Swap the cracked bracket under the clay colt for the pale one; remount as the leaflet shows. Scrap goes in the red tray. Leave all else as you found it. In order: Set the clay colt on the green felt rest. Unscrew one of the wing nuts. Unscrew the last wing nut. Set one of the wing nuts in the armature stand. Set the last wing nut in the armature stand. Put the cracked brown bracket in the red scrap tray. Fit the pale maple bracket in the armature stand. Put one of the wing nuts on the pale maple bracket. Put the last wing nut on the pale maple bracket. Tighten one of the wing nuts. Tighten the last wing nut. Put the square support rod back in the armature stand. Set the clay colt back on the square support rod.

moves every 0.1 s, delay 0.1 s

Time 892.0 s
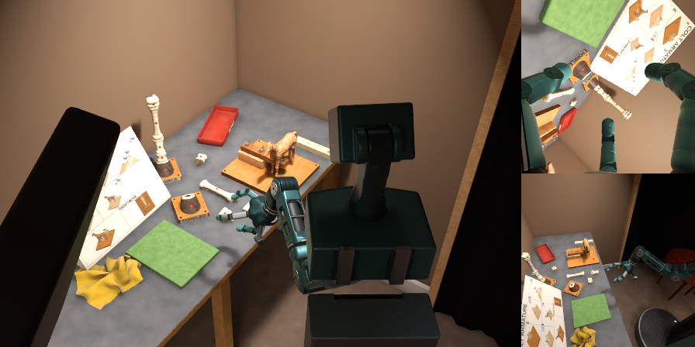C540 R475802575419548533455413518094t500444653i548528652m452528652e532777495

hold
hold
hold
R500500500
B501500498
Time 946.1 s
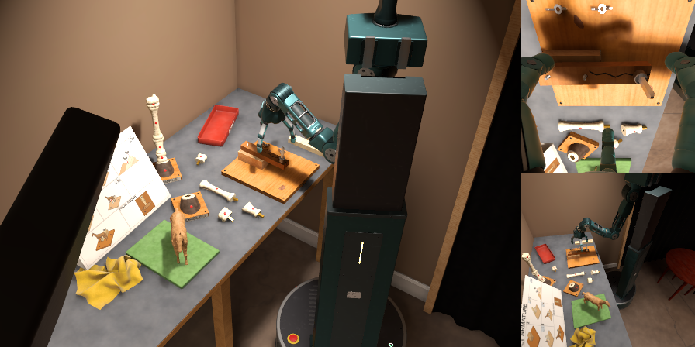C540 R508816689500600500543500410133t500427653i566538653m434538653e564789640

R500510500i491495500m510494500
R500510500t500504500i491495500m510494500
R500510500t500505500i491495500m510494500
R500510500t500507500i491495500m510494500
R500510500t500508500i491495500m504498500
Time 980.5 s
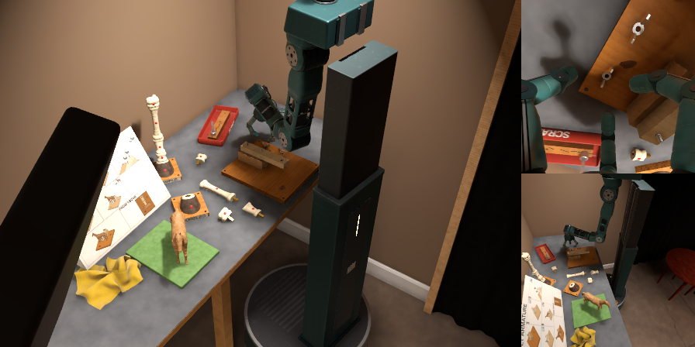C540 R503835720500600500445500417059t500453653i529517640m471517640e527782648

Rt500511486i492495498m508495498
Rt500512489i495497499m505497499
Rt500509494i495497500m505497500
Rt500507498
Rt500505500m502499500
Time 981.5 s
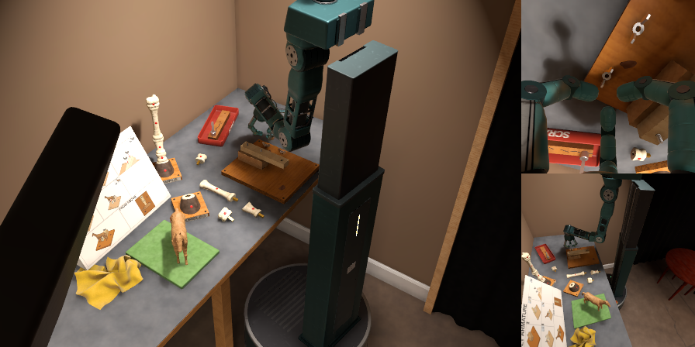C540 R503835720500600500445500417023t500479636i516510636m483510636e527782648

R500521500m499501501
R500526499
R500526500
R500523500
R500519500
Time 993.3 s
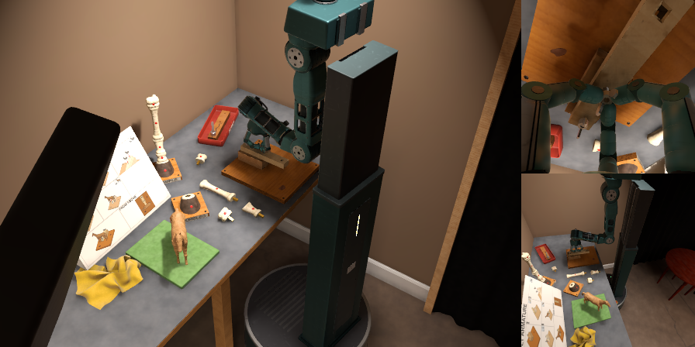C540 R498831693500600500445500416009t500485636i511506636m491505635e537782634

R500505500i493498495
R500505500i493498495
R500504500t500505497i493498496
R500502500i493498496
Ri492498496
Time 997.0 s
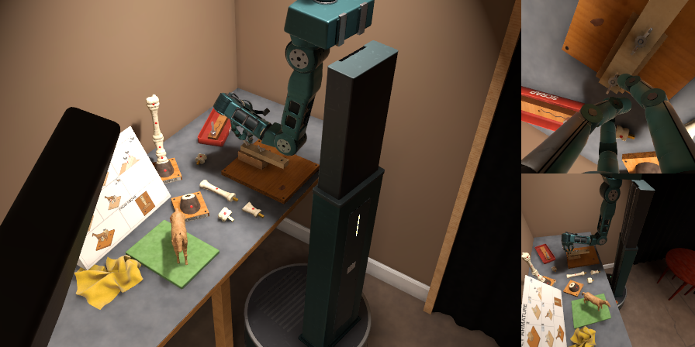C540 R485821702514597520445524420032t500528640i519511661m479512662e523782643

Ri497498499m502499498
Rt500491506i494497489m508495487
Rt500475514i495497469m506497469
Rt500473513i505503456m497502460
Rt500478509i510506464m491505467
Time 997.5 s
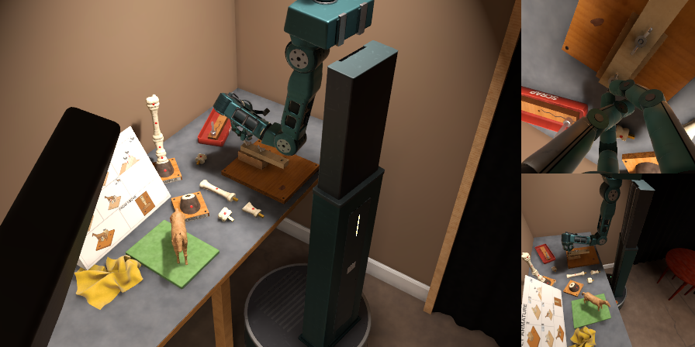C540 R485821702514597520445524420010t500523644i507504649m493504649e523782643

Rt500478512
Ri503501494m498501487
Rt500496501i501501497m498501495
Rt500497501
R495506496
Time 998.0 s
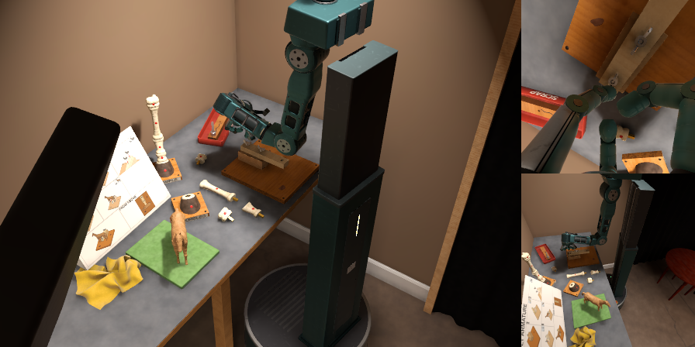C540 R485821702514597520445524420011t500502652i517510615m484509614e523782643

R488514492
R488518493
R494517497
R498511502
R499505506
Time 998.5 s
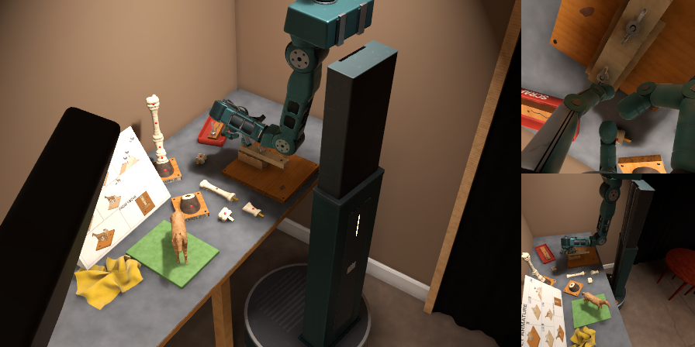C540 R481827700514597520445525420010t500500653i517510612m483510613e522781643

R500501509
R500500510
R502500512
R504501514t500496502
R512501512t500495502
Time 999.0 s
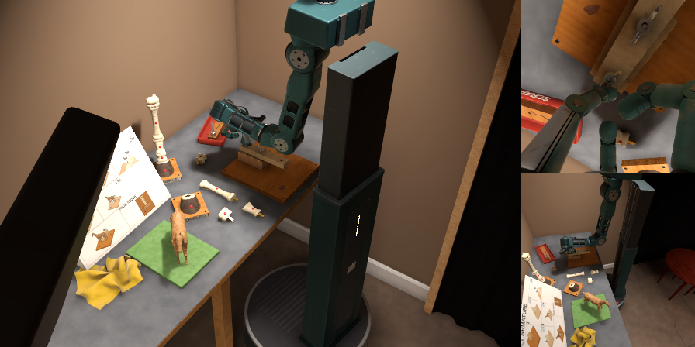C540 R481828703514597520445524420012t500503651i517510612m483510613e520781645

R519501508t500494503
R521500498
R519500489t500496502
R511500482
R502500479
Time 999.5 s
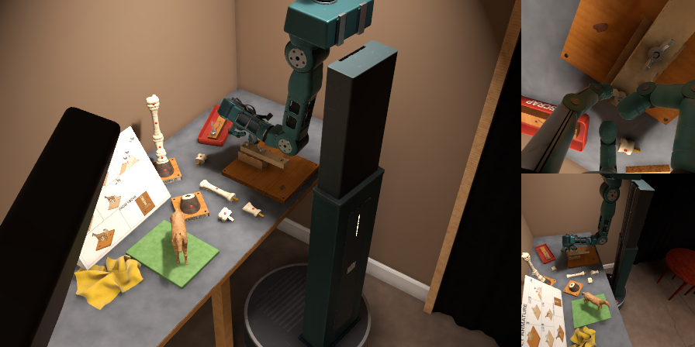C540 R489828705513597520445524420011t500497654i517510612m483510613e526782642

R490500481t500503499
R483500486t500504498
R479500496t500505498
R479500505t500506497
R483500515t500507496
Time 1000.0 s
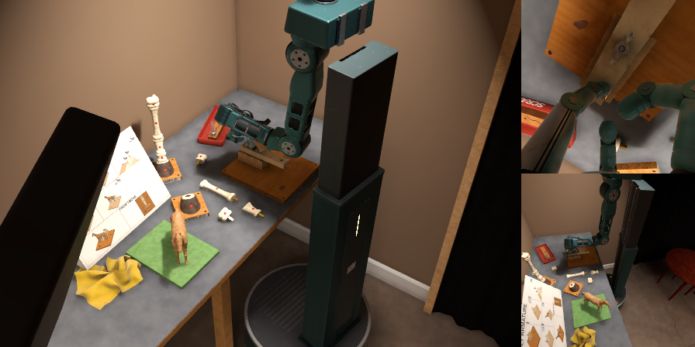C540 R485829697514597520445525420013t500494655i517510612m483510613e525782641

R488500522t500506497
R499500523t500504498
R509501520
R518501512t500497502
R522500502
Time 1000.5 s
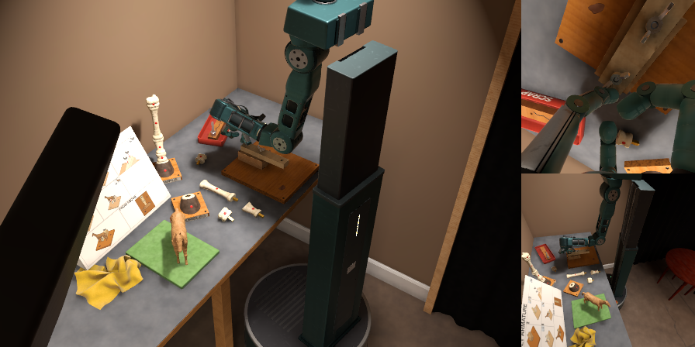C540 R482829705514597520445524420014t500506649i517510612m483510613e520781645

R521500491t500495503
R516501484t500494503
R506501479t500495502
R496500478
R487500484
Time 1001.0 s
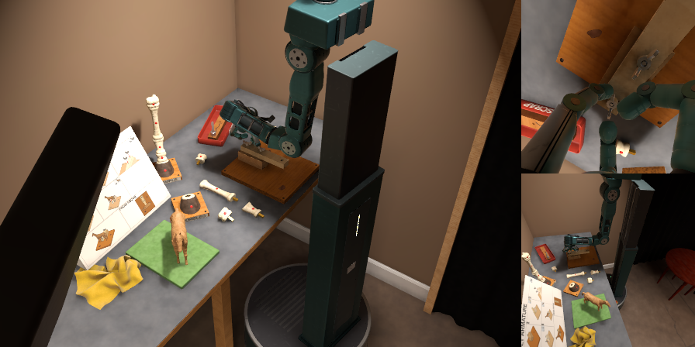C540 R490829702513597520445524420011t500497654i517510612m483510613e528782641

R481501492t500503499
R479500502
R480500511t500505498
R485499519t500505498
R494500523t500504498
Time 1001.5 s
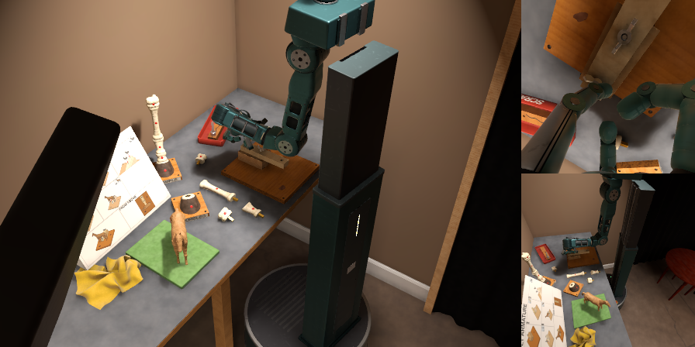C540 R482829698515597520444525421011t500498654i517510612m483510613e522782643

R505501522
R515501516
R521500506t500496502
R523500496t500495503
R518500487t500495503
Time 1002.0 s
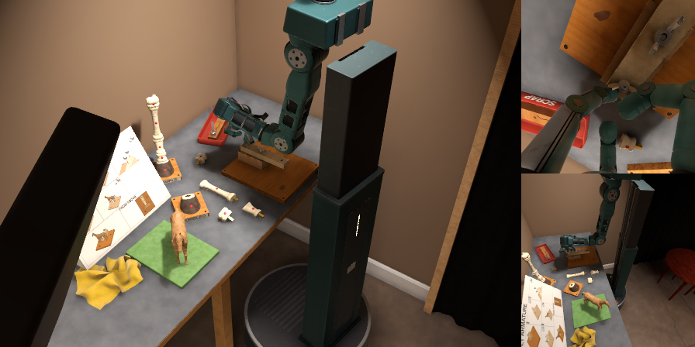C540 R485829707514597520445524420012t500504650i517510612m483510613e522781644

R510501480t500496502
R499501479
R489501481
R482500489t500503498
R478500497t500504498
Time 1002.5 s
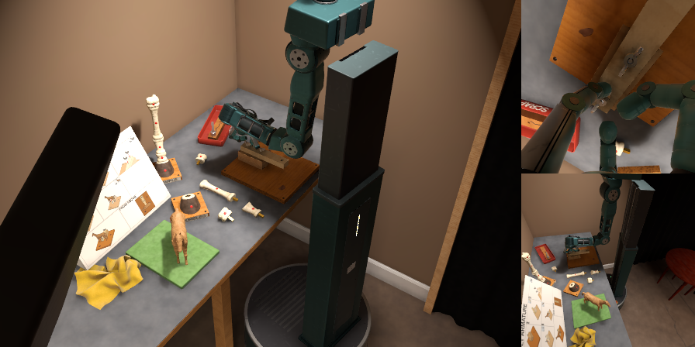C540 R488829698514597520445525420013t500495655i517510612m483510613e528782640

R480500507t500506497
R483499516t500506497
R492499522
R500500524t500502499
R512501518t500498501
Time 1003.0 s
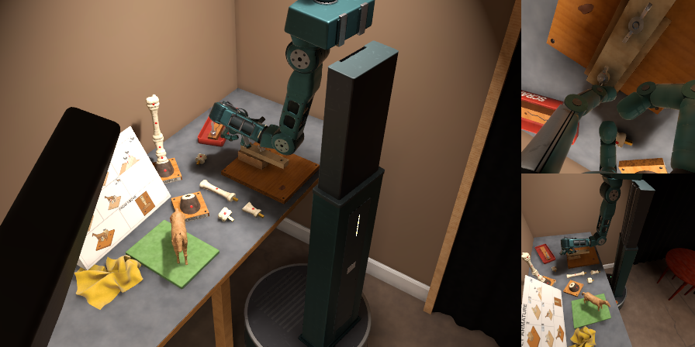C540 R481829702514597520445524420012t500504650i517510612m483510613e520781644

R520501510t500496502
R522501499t500495503
R520500490t500494503
R513500483t500495503
R504500478
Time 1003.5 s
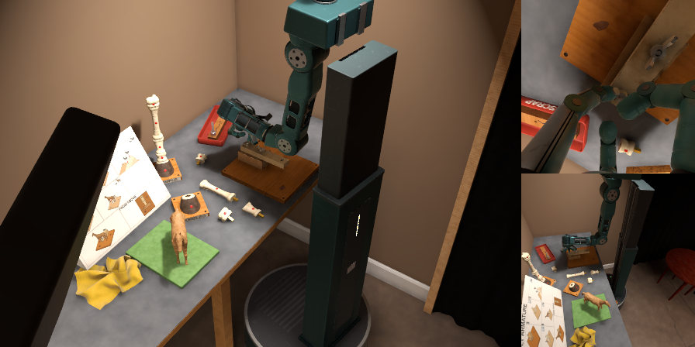C540 R488829705513597520445524420010t500501652i517510612m483510613e525782642

R493501480
R485501485
R480500495t500504498
R480500504t500505498
R484500510t500506497
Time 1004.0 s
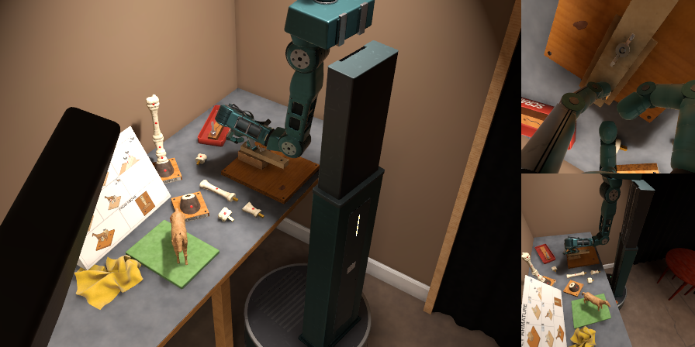C540 R485829697514597520445525420013t500495655i517510612m483510613e526782641

R490500513t500505498
R495500510
R497500506t500501499
hold
hold
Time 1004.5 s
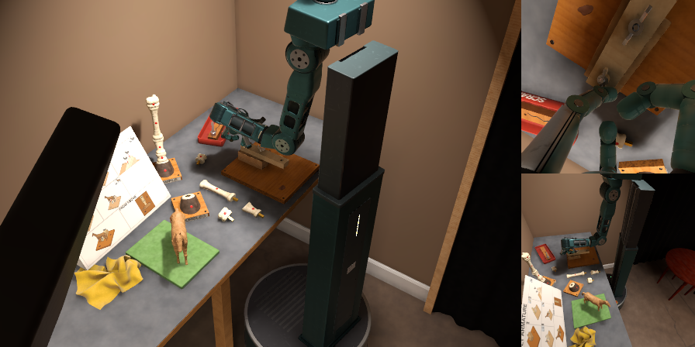C540 R481829701514597520445524420012t500504651i517510612m483510613e521781644

R500500502t500496502
R500500503t500495503
R500500505t500494503
R501500507t500493504
R501501507t500493504
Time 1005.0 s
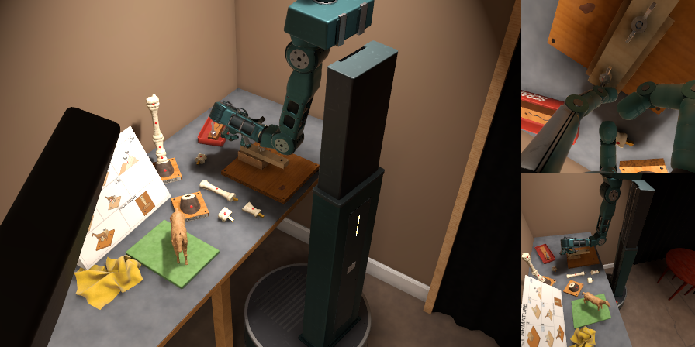C540 R481829701514597520445524420012t500504650i517510612m483510613e521781644

R502501507t500492504
R503501506
R504501506t500492504
R505501506t500491504
R500500501
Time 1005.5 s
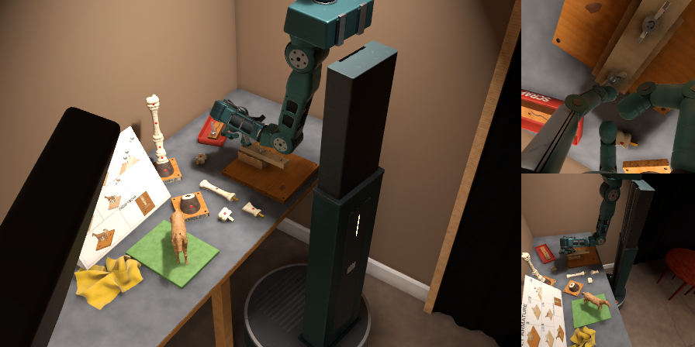C540 R481829704514597520445524420012t500503651i517510612m483510613e520781645

Rt500490505
R500501500
hold
hold
Rt500495502
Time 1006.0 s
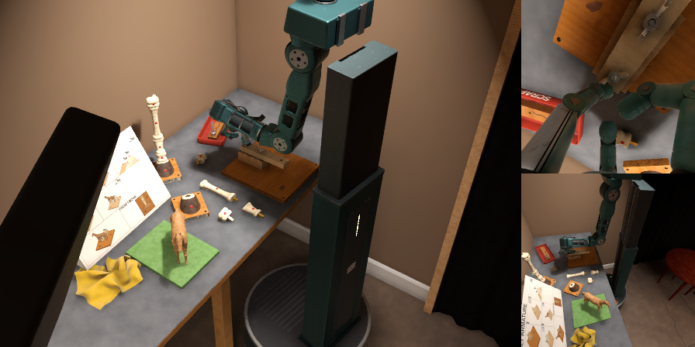C540 R481829704514597520445524420011t500498653i517510612m483510613e520781645

Rt500496502
R501495501
R501485499t500497502
R510483491
R523488479t500502499
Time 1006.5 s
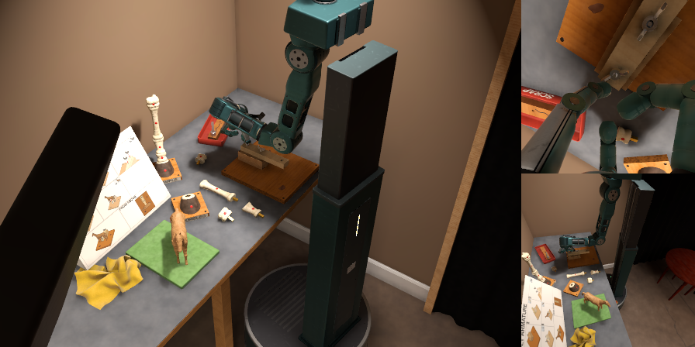C540 R481825704514597520445524420013t500495655i517510612m483510613e520781645

R532496471t500504498
R533502470t500504498
R524510479t500503498
R511517491499501499500
R502515501
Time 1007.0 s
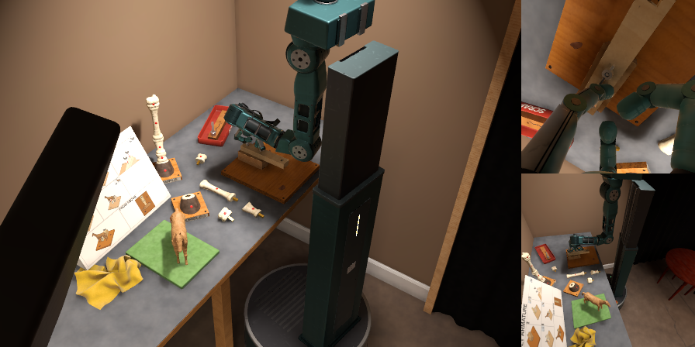C540 R495826691513597520445524420010t500500653i517510612m483510613e535782636

R499507507
R500502509
R500501511t500497502
R502501513t500495503
R505501515t500493504
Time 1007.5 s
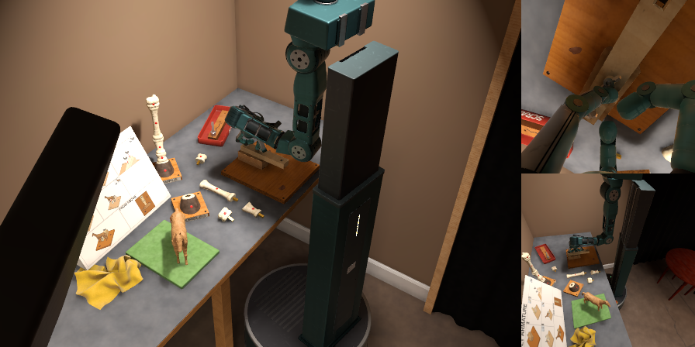C540 R496828694515597519444524421013t500505649i517510612m483510613e534782636

R512502511t500492505
R519501505t500492504
R521500495
R517499486
R508500480
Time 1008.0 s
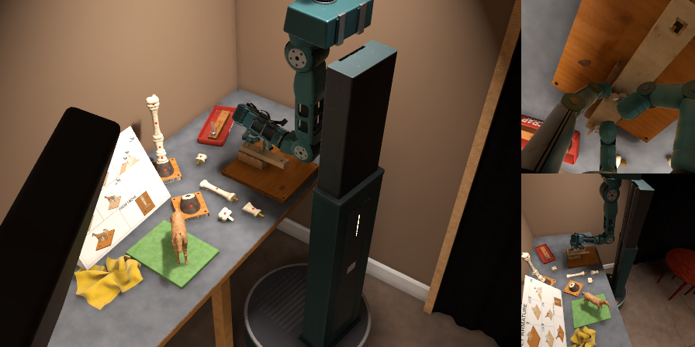C540 R503829696514597519444524421012t500496655i517510612m483510613e538782634

R497500480t500503499
R488501484t500504498
R482501491
R480500500
R481500508
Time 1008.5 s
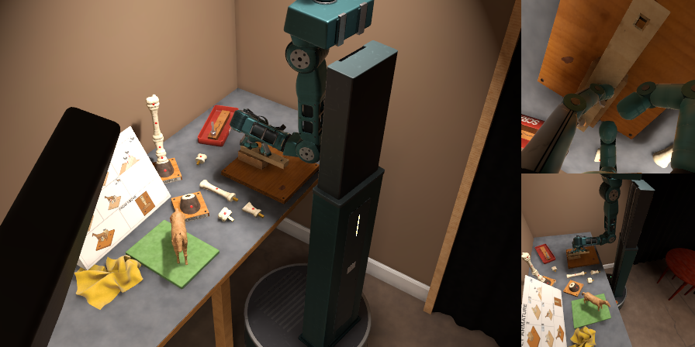C540 R499829688515597520444525421010t500499653i517510612m483510613e541782634

R487500516
R493500522
R501500522
R508501520501499501500
R518502511t500494504
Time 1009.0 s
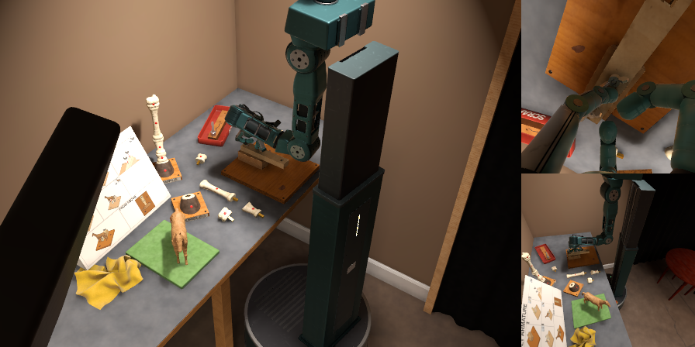C540 R496829695514597519444524421013t500505650i517510612m483510613e534782637

R523501500t500494504
R521500489t500495503
R514500481
R502499479
R491500481t500502499
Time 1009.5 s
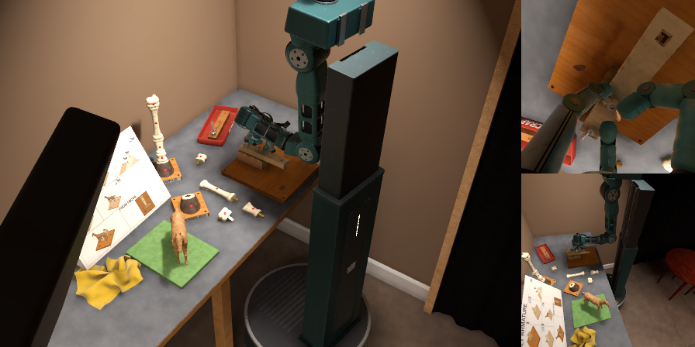C540 R504829692514597520444524420012t500497655i517510612m483510613e540782632

R484501488t500503498
R480501496
R481500505
R484500513
R491500519
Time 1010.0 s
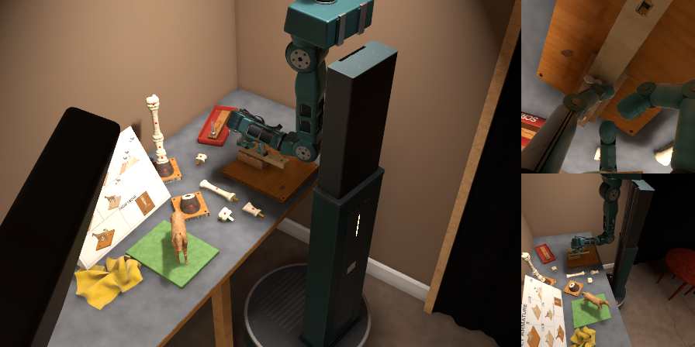C540 R496829689515597520444525421010t500500653i517510612m483510613e538782635

R498500523
R506501521
R516502515
R522501504t500495503
R523500493t500496502
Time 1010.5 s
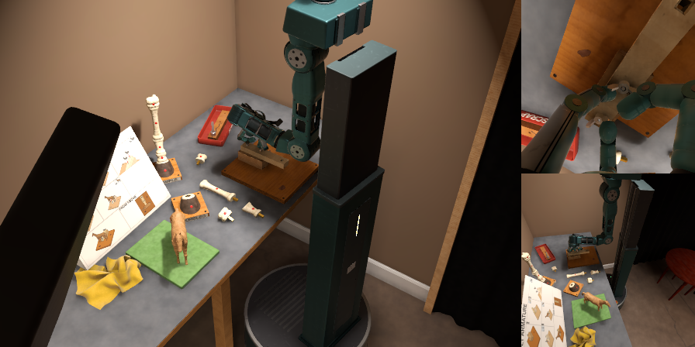C540 R498829698514597519444524420011t500502652i517510612m483510613e535782636

R516499484t500496502
R507500479
R495500480t500501500
R486500484t500502499
R481501493t500503499
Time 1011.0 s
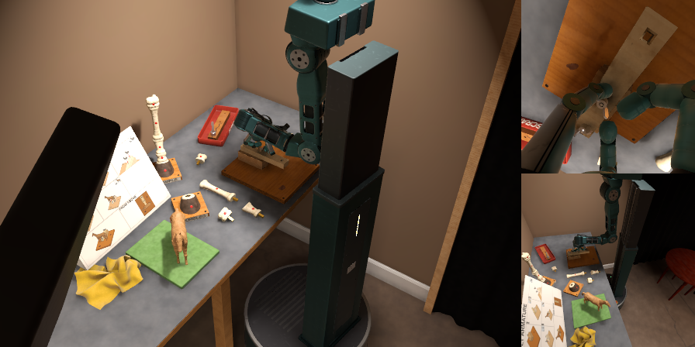C540 R502829689514597520444525421011t500497654i517510612m483510613e542782632

R479501501
R483500510
R489500517
R496500522t500500499
R503500523
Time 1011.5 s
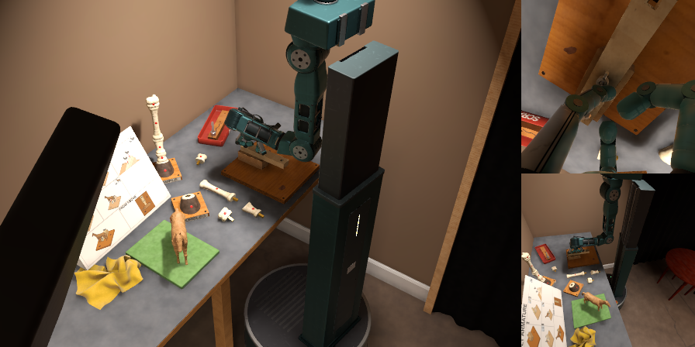C540 R495829692515597519444524421012t500503651i517510612m483510613e535782636

R513501517t500495502
R521501508t500494503
R523501496t500495503
R519500487
R510500480
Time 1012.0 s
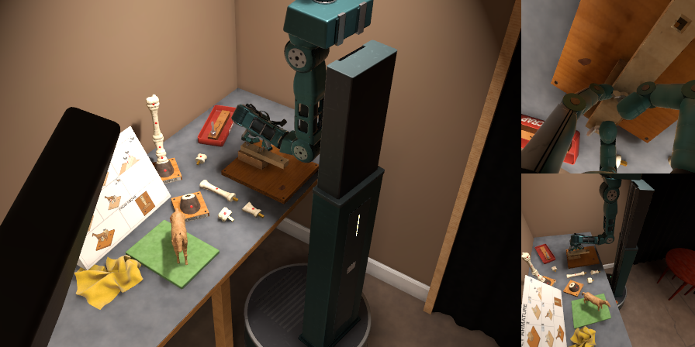C540 R502830696514597519444524420011t500498654i517510612m483510613e537782634

R500500479
R489500483t500502499
R482500489t500502499
R480500499t500502499
R483501508
